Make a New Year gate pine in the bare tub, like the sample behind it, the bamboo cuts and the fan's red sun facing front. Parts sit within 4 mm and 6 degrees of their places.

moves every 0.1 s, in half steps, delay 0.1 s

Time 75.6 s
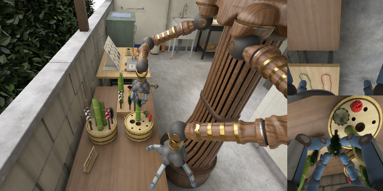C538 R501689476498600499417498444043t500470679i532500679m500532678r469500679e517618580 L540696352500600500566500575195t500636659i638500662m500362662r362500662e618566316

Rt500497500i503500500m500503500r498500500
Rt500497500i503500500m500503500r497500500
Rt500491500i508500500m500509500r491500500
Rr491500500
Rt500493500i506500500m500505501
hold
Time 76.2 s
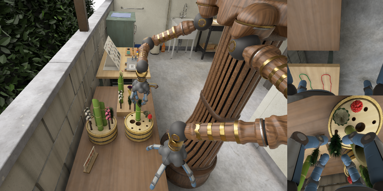C538 R501690476498600500417498444058t500462679i538500679m500539678r462500679e517618580 L540696352500600500566500575195t500636659i638500662m500362662r362500662e618565316

hold
hold
R502490502e492488498
R502472502
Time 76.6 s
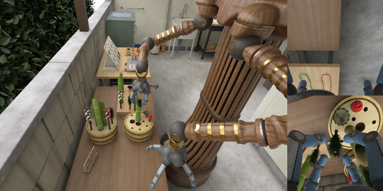C538 R501689476498600500417498444063t500459679i541500679m500541679r459500679e517618580 L540696352500600500566500575195t500636659i638500662m500362662r362500662e618565316

R502454502
R502438504
R499442518500502500500
R493460540500506500500
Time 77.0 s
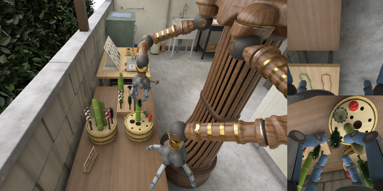C538 R501679476498600499417498444063t500459679i541500679m500541679r459500679e515614580 L540696352500600500566500575195t500636659i638500662m500362662r362500662e618565316

R486478566498510502500e516488557
R479490589498512502500e529492577
R476498603498516502500e541496587
R478500603498520502500e545498584
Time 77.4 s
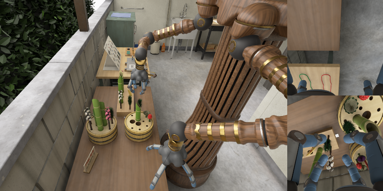C538 R497674492496600498413496451063t500459679i541500679m500541679r459500679e518611593 L540696352500600500566500575195t500636659i638500662m500362662r362500662e618565316

R478498603500520502500e549498578
R477498601500520504500e551498574
R477500601500522504500e554496570
R478500603500522504500e556496566
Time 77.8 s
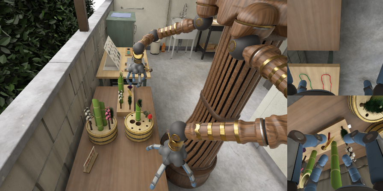C538 R492675514494600498406493466063t500459679i541500679m500541679r459500679e530611612 L540696352500600500566500575195t500636659i638500662m500362662r362500662e618566316

R476498603500522504500e558494562
R476500603500524504500e558494556
R476500603500524504500e556494550
R476500603500522504500e554494546
